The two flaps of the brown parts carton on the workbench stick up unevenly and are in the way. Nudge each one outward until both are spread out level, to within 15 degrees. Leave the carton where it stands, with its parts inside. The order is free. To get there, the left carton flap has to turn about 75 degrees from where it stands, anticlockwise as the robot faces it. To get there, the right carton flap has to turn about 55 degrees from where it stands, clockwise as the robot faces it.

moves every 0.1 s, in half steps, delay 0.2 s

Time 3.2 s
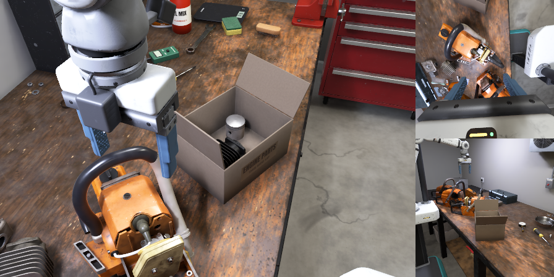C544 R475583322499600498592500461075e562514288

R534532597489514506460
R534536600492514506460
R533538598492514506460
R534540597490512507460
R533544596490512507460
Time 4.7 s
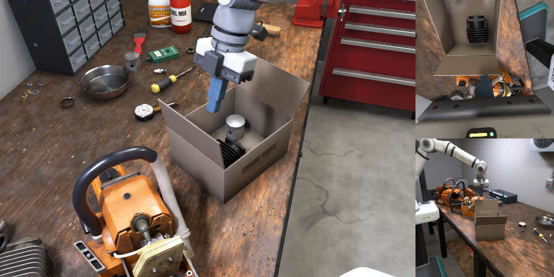C544 R499623387477594476573501432000e559530329

R507558515495508504500
R502536506
R500520500
R500508500500502500500
hold
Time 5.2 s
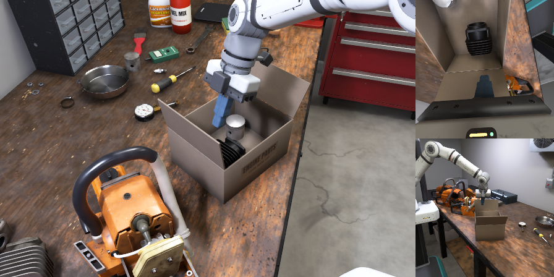C544 R500636391473593474569500428000e558536336

R500500500
hold
hold
R492494493
R482488483
R468484469
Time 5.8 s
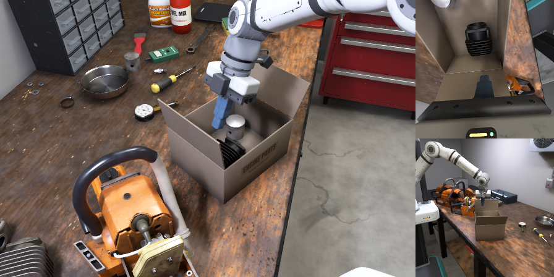C544 R500636391473593474569500427000e557536336

R457488457
R451498449
R449510451
R452522454
R454532457
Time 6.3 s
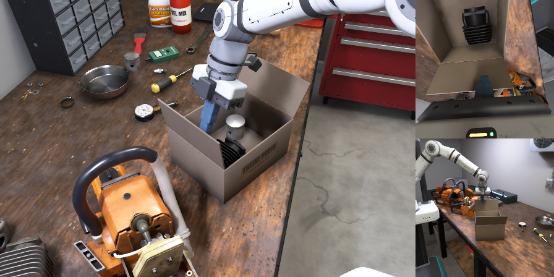C544 R491634382473593474569500427000e553534330

R462540461
R471544469
R479542479
R485540487
R491528492
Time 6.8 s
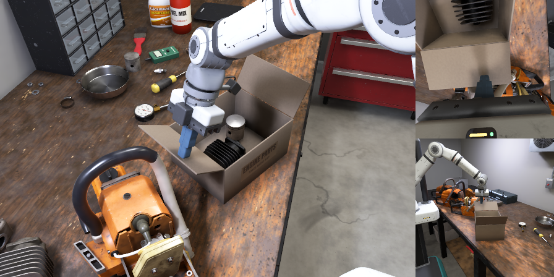C544 R481643373473593474569500427000e547537329

R496516495
R499506498
hold
hold
hold
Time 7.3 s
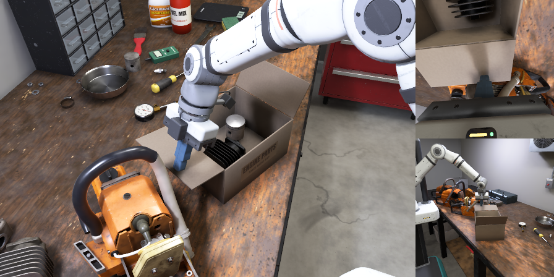C544 R479648371473593474569500427000e545539330

R506492505502500499500
R515482513505500496500
R532468531508500494500
R548460549511500489500
R564458570515500483500
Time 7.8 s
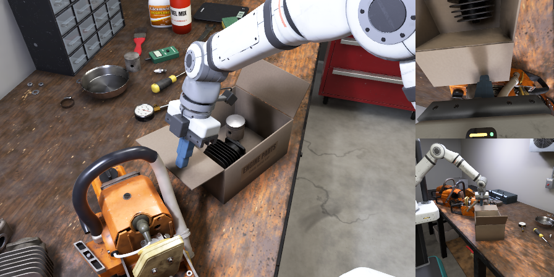C544 R482645374475594477569500427000e547537329

R577462580517500482500
R582468586518500481500
R584474589518500481500
R584480589518498481500
R584484589518500481500
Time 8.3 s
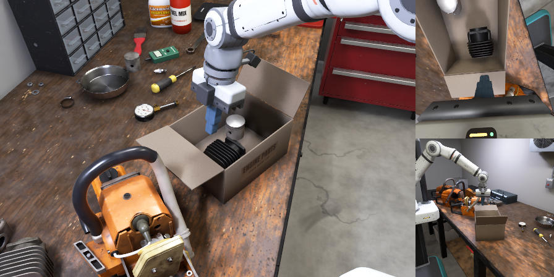C544 R501636393490599490569500427000e554535331

R586488588520500480500
R587490590520500480500
R587494590518500481500
R585496591518500481500
R583500585518500481500
